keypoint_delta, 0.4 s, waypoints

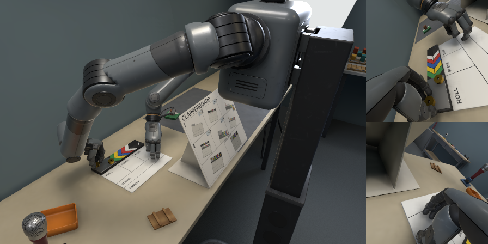R -88 692 957, 1 100 0, 1 0 -100, 34, tips 17 22 123, 26 72 125, 6 72 124, -13 40 66. L -316 673 851, 1 100 -1, -20 -1 -98, 22, tips 17 -26 124, 25 -66 124, 6 -65 125, -13 -42 56. Base. Camera 711, 2 49 87, 100 -4 0

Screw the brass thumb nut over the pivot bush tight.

R502506501499500504500499495t498499501i500500500m500500500r500500500 L500500503541499498459500502t500505500i501495501m500493500r500502509 B500500500
